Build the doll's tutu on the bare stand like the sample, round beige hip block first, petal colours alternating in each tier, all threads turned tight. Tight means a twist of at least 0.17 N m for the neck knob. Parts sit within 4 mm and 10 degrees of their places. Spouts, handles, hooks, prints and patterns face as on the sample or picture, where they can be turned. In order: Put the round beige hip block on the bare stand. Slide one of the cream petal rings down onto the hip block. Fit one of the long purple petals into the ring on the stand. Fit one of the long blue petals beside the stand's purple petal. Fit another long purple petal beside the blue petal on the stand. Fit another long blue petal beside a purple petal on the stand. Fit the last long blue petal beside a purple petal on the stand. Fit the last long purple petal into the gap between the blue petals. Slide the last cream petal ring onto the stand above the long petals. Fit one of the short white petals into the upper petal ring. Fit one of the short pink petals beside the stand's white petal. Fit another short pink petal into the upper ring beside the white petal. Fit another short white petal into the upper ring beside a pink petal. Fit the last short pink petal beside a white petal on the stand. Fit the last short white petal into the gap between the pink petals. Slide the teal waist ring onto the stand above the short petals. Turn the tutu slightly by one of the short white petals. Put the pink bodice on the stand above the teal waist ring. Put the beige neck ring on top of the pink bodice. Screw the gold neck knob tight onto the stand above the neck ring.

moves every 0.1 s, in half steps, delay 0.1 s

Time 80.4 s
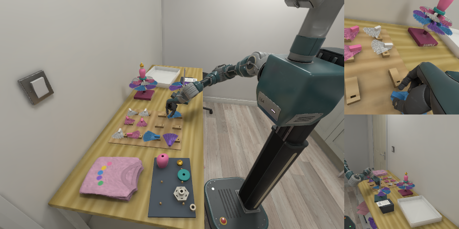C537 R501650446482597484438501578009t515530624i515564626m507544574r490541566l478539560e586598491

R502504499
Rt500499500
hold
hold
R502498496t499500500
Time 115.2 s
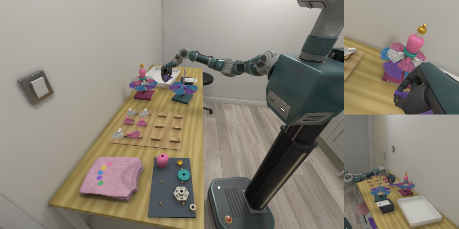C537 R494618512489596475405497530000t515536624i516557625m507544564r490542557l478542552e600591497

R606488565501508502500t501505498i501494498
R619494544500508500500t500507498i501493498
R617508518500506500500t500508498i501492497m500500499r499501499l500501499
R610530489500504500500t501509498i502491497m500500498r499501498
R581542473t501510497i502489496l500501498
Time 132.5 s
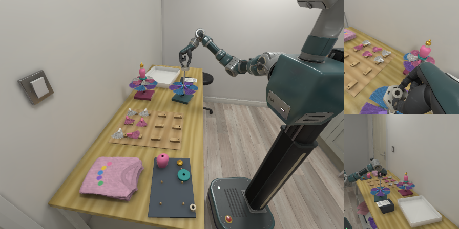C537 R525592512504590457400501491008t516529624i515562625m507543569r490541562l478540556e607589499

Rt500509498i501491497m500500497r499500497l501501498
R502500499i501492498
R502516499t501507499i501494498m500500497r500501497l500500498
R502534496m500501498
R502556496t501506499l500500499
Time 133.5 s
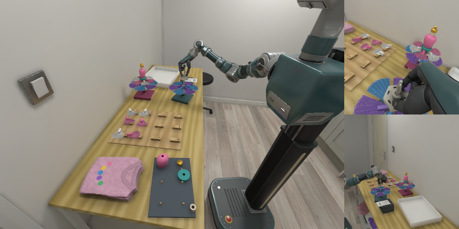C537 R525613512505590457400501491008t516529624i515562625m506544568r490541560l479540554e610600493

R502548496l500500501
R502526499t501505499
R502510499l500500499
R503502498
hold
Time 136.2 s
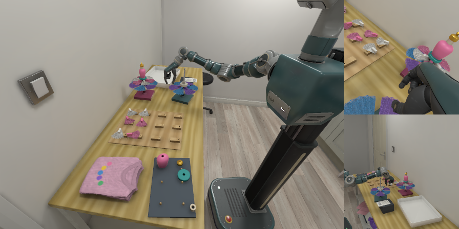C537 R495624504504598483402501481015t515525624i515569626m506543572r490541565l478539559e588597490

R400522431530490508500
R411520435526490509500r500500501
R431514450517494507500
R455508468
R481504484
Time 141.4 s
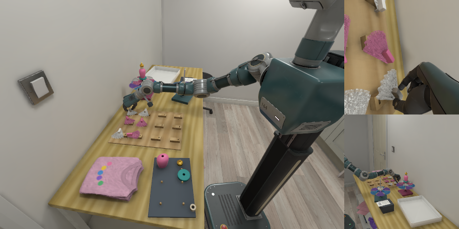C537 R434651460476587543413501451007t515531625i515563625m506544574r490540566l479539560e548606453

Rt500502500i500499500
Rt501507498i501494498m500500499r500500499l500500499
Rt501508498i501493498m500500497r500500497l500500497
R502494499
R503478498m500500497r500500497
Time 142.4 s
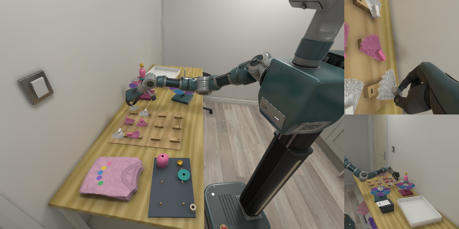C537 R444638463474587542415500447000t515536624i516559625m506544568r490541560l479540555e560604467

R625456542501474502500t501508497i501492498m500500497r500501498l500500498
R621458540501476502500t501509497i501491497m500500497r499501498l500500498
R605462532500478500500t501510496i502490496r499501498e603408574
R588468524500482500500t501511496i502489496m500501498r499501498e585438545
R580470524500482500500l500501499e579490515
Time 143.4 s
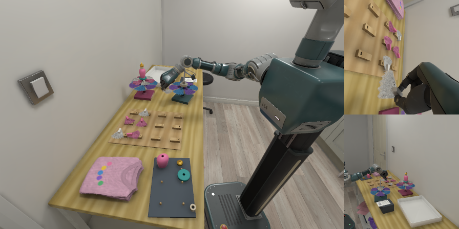C537 R496618481457585530442498419000t515537624i516557625m507545563r489543556l478542551e610596483

R627458545501476502500
R621462545500478500500
R616466544500480500500e554508479
R588484539500488500500
R549504532
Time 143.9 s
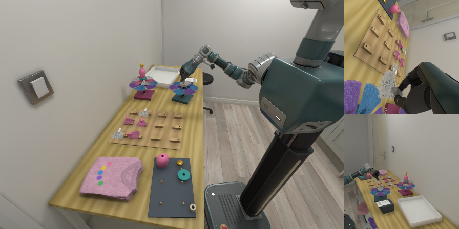C537 R526608492450584520459497409000t515537624i516557625m507545563r489543556l478542551e625602476

R518512519500498497500t501510497i501491497
R503508508t501506498i501494498
Rt500504499i500497499m500500501
Rm500500502r500500501l501499501
hold
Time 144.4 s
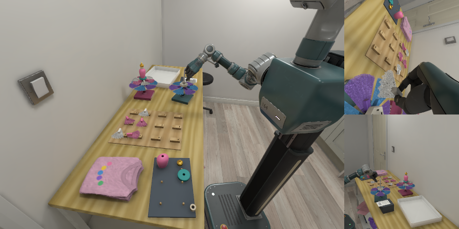C537 R530610495450585520460498408000t515537624i516558625m507545563r489543556l478542551e626602476

Rm500499502r500499502l501499502
hold
R499500498
hold
R499498498
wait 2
R502504510500502500500
R506512525500506500500
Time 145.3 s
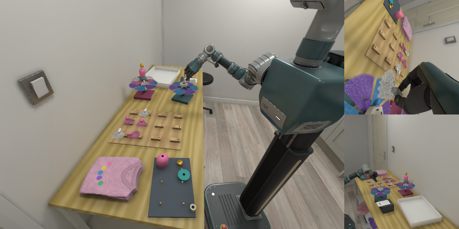C537 R530610496450585520460498408000t514537624i516558625m507544565r490542559l479541553e626602476

R511522544499510498500
R513528554498514497500
R508530546498512497500
R501526526500508497500
R499516508
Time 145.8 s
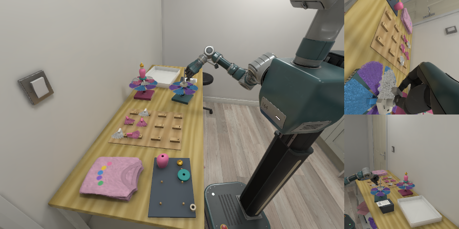C537 R532617507454586522452497412000t514537624i516558625m507544565r490542559l479541553e625602476

hold
R500500497500500500500
hold
hold
R503498498501500504500
R507500495503502508500
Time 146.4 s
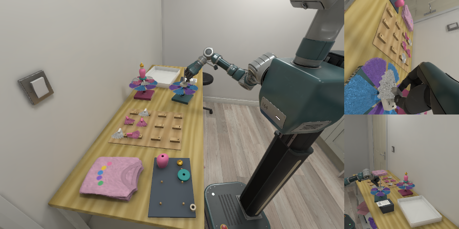C537 R532618508455586523451498413000t514537624i516558625m507544565r490542559l479541553e625602476

R505502497503502508500
R502504496502500503500
R499506498
R499508498
R499506498
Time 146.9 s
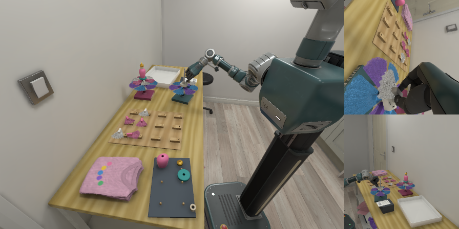C537 R532619508451584525451497413000t514537624i516558625m507544565r490542559l479541553e627605474

R499504498
R497504500
hold
R497502500
hold
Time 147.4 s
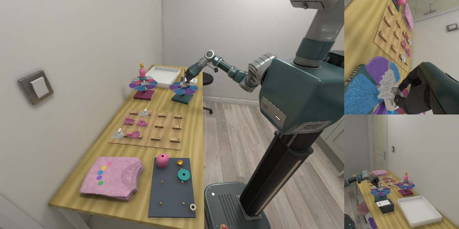C537 R532621508451584525451497413000t514537624i516558625m507544565r490542559l479541553e627605474

R499502496
hold
R500502497
R502504499
R502508499
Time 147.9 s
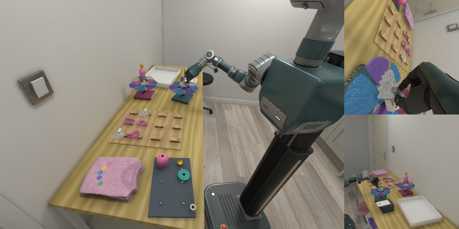C537 R532621508451584525451497413000t514537624i516558625m507544565r490542559l479541553e627605473

R500510497
R500508497
hold
Rt501503499i501495498m500500501
R499500498
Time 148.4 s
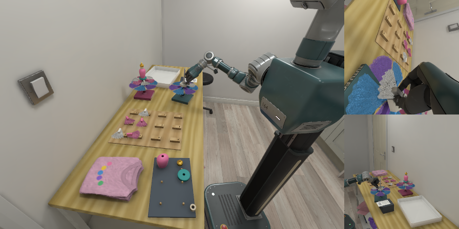C537 R532623508451584525451497413000t514537624i516558625m507544565r490542559l479541553e627606473

hold
hold
Ri501496499
Rt500502500i500498500
Rt500499500i500501500
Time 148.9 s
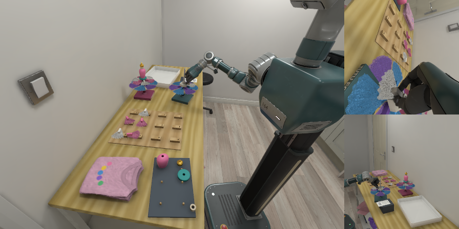C537 R532623508451584525451497413000t514536624i516558624m507544566r490542559l479541553e627606473

hold
Rt500498500i500502500
Rt500498500
hold
Rt500498500
R500498497i500501500
R500486497t501498500
R499468496i499502499
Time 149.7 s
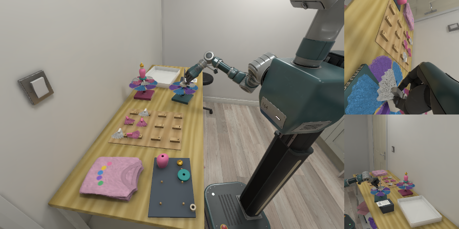C537 R532623508451584525451497413003t514534624i516560625m507544566r490542559l479541553e627606473

R474466474500502500500t500498500i499501500m500500502r500500502l500500501e492486513
R444478444499504498500m500500505r500498503l500498503
R420498417499508498500t500499500i500501501r500498504l501498503
R409512408499512498500i500501501m499500505r500498503l501498503
R406522404499516498500t501499501r500500502l501500502
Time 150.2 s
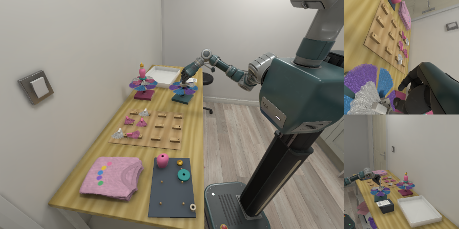C537 R520619496453584526447497415007t514531624i515562625m507544571r490540562l479539556e622604476

R406524404499516498500r500500502l500500502
R406524404497516500500m500500502r500500502
R405524406497516500500r500500502l500500502
R403524409497516500500
R399524415496516498500r500501501
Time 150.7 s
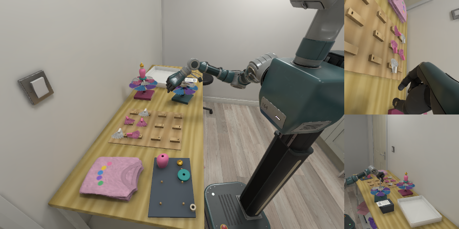C537 R496625472460586532435498424008t515530625i516563626m506543574r490540565l478538559e606602480

R393524424496516498500e390498499
R390524433497516500500e385522475
R389524439497516500500e382542450
R384524439497516500500e379546431
R382522439497516500500e379542418
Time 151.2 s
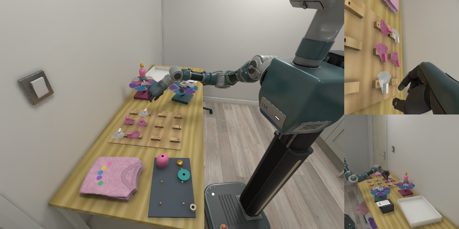C537 R469632455467587535425498434008t515530625i516563626m506543574r490541566l478539559e576607472

R382522439497516500500e381530410
R387524440499514498500
R391528442500512500500
R416530454
R449530469
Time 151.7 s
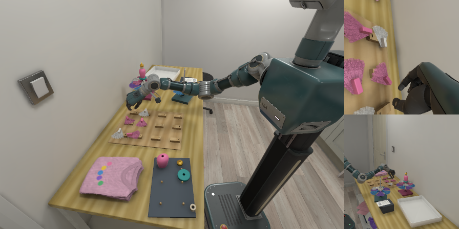C537 R440639441472588538417498444008t515530625i516563626m506543574r490541566l478539559e549610450

R479520488
R495510496500500500500
hold
hold
R500512497
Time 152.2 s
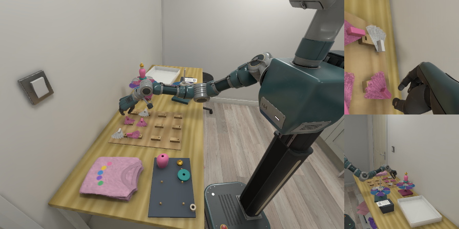C537 R435643438472588538417498444008t515530625i516563626m506543574r490541566l478539559e547610448

R500528500500502503500i500501500
R502532499
R502526499
R502518499
R503516498
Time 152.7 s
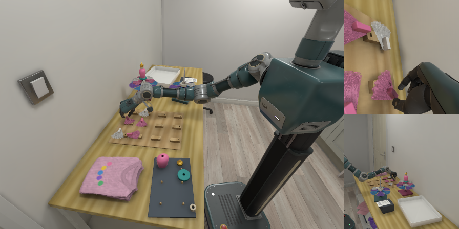C537 R435648439472588538417497445008t515530625i516564626m506543574r490541566l478539559e548612446

R503508498
hold
Rt500499500
hold
Rt500499499
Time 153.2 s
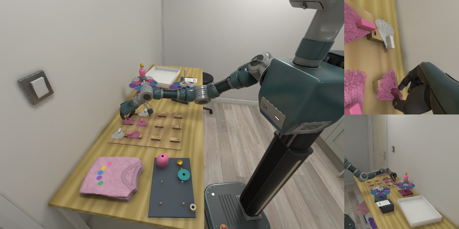C537 R435651438472588538417497445009t515530625i516564626m506544574r490541566l478539559e548613446

hold
hold
hold
hold
Rt500504501i500495500
hold
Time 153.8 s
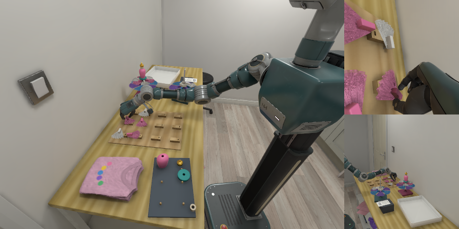C537 R435651438472588538417497445009t515529624i516564626m506544574r490541566l478539559e548613446

Rt500504500i500495500
Rt500506500i500496500
R503498498t500504499i500496499
Rt500508498i501492498m500500497r500500498l501501498
R503488498t501506498i501494498r500500497
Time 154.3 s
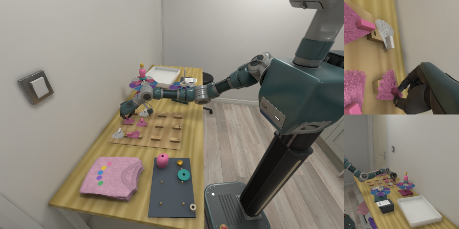C537 R435650438472588538417497445002t515534625i516558626m506543574r490541566l478539559e548613446

R502472499t501507498i501494498m500500497l501500497
R516450509m500500497r500500497l500500497
R540432526500502500500m500500497r500500497
R569428547500508500500m500500497l500501498
R590440562500514500500i501494498m500500497r500501498l500501498
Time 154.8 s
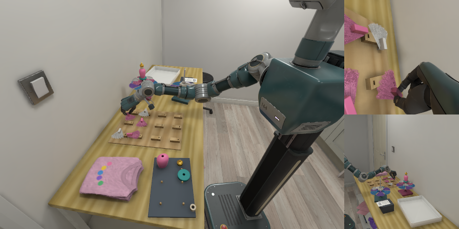C537 R440640442472588539416497446000t515535624i516557625m506544569r490540561l479539555e553611454

R600452567500518500500t500508498i501492498m500500497r500501498
R603454570500520500500t501509497i502491497m500500497r500501497l500501498
R603454570500520500500t501510497i502490497m500500497l500501498e584486561
R603456570502520499500t501512496i502489496r500501498e585482555
R603456570502520499500t501513496i501488495m500501498r500501498l500501498
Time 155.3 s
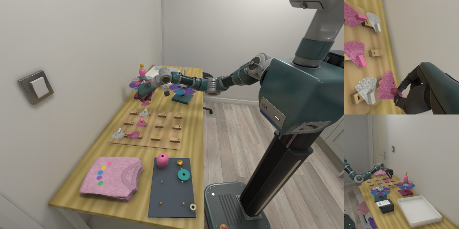C537 R465627460477588542408496460000t515536624i517557625m506544565r490542558l478541552e575609471

R604454572503520500500m500501498
R604454572503520500500t502512496r500501499
R604456572502520499500e584492519
R602456573502522499500
R602456573502522499500
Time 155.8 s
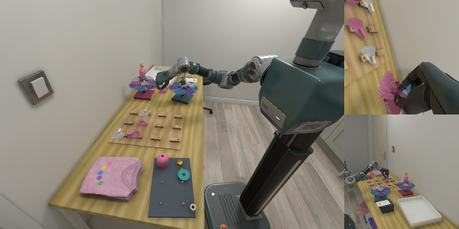C537 R491616478484587547403495476000t515536624i516556625m506545563r490543556l478542551e597605478

R600458574502520499500
R597468576502516499500
R579484567502512499500
R548502552
R523512533
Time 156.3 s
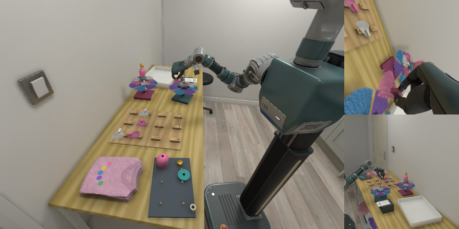C537 R513608496490587549401495489000t515536624i516556625m506545563r490543556l478542551e611609475

Rt501508498i501493498
Rt501505499i501496499m500500501l501500501
Rr500500501l501499501
Rm500499502r500499502l501499502
R508502501m500499502
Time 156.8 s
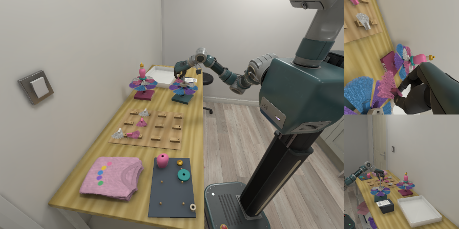C537 R514610499491587549401495489000t515536624i516557625m506545564r490543557l479541551e612609474

R519508503502502499500
R537516508
R555526515502504496500
R556532517501504494500
R538530512499504496500
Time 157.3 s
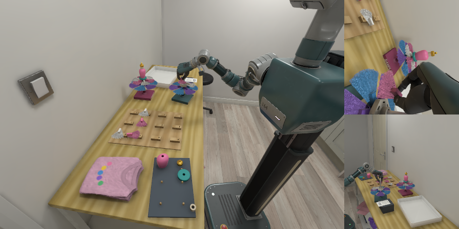C537 R523614502494586550400497491000t515536624i516557625m507544565r490542558l479541553e620613469

R517522507500502497500
hold
hold
hold
R500500497
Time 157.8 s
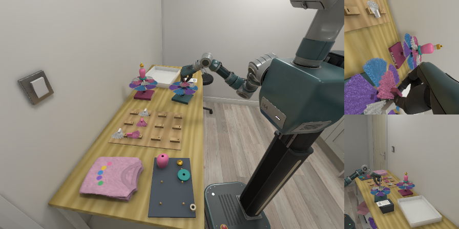C537 R526618504496586550400499492000t515536624i516557625m507544565r490542558l479541553e622614468

hold
R500500497500502500500
R498498497497504500500
R497500495
R497502495
R499506496
R500506497
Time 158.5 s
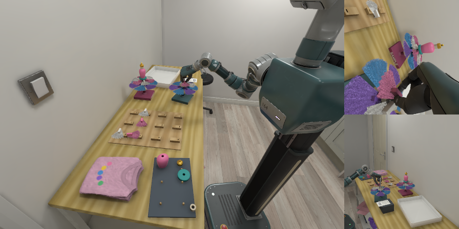C537 R526618504497587549400499494000t515536624i516557625m507544565r490542558l479541553e621614468

R502506499
R501504502
R501504502
R500504500
R502506499
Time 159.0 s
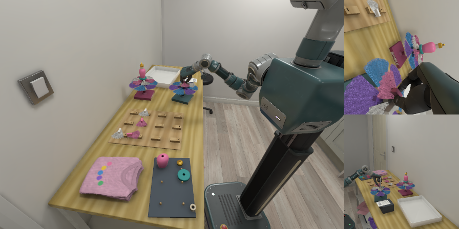C537 R526620504497587549400499494000t515536624i516557625m507544565r490542558l479541553e622615467

R500506497
R500508497
R500510497
R500510497
R500506497
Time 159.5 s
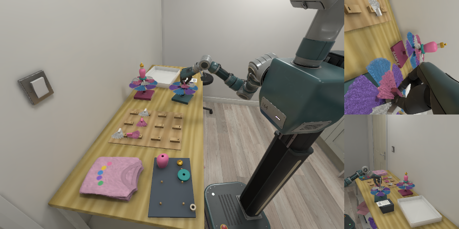C537 R526622504497587549400499494000t515536624i516557625m507544565r490542558l479541553e622615466

hold
Rt502507498i501494498
Rt502508497i501492497
Rt501505499i500495499
Rt500501500i500499500
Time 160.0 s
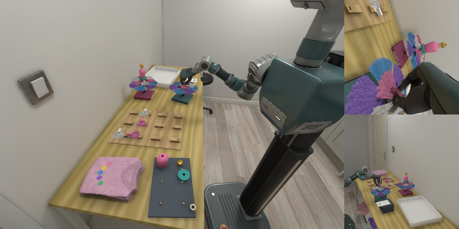C537 R526622504496587549400499494000t516536624i516557625m507544565r490542558l479541553e623615466

Rt500499500i500501500
Rt500498500i500502500
Rt500498500i500503500
Rt500497500i500503500
Rt500495500i499505500
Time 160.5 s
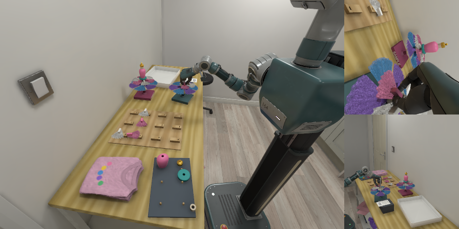C537 R526623504497587549400499494001t515534624i516558625m507544565r490542558l479541553e623615466

Rt500494500i499506500
Rt500494500
Rt501495500i500502500
R500492497i500499500
R500478497t501498501
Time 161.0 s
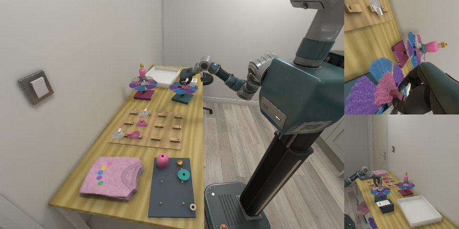C537 R526623504497587549400499494010t515529624i516564625m507544565r490542558l479541553e623615466

R489466488t500500501
R464468462t500503500m500499503r500498503l500498502
R435482435m500498504r500497504l501498503
R417502419m500500507l500499505
R409514412t499501500r500500502l500500504
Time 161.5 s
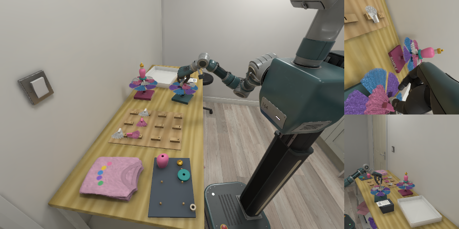C537 R517617495497587550400499494008t516529624i516563625m507542568r490540561l479539555e612613472

R410520409r500500502
R410520409498500501500m500500502r500500502l500500502
R410520409r500500502
R411522408
R415522403m500500501r500501501e402520461
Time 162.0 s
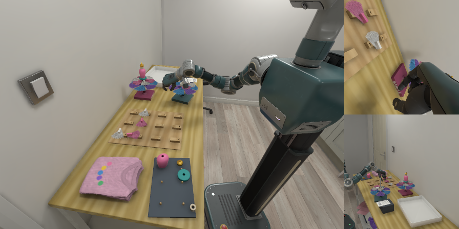C537 R496622475497587550400500495008t515530624i516563625m507543573r491539564l478539559e593611474

R422522399r500501501e405530444
R428520394498498501500r500501501
R436520394497502500500
R443518398493510500500
R451516410488524501500
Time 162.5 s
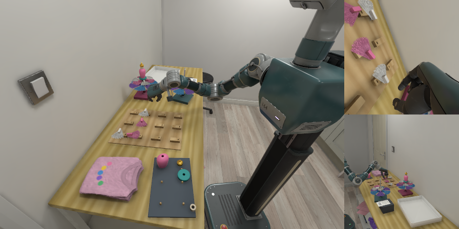C537 R476628449498587549400500496008t515530624i516563625m507543574r491540566l478539559e569617460

R463510433481540504500
R474506452475554506500
R478506462473560507500
R481506462474560508500
R480506460475560513500
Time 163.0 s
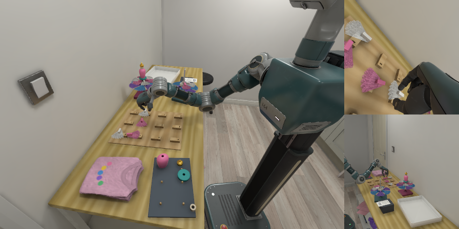C537 R466631432510594532406499533008t515530624i516563625m507543574r491540566l479539559e553621438

R481506462476560514500
R483506461480560517500
R483506461481560518500
R483508458483560521500
R484508460484562523500
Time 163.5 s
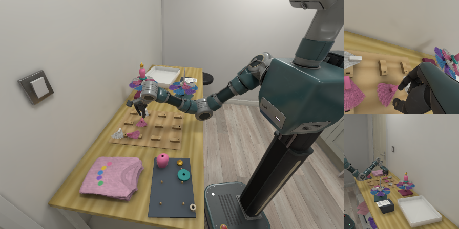C537 R460633420505600504440500580008t515530624i516563625m507543574r491540566l479539559e545621416

R485508457488562525500
R485510457491560526500
R485514457494556523500e486486449
R485516461497546519500
R487520468499528513500
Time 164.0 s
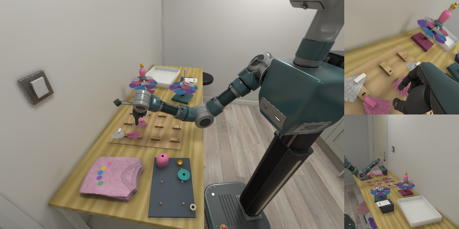C537 R455636409483599499489500599008t515530624i516563625m507543574r491540566l479539559e542619401

R493520476499512506500
hold
R500502497
hold
hold
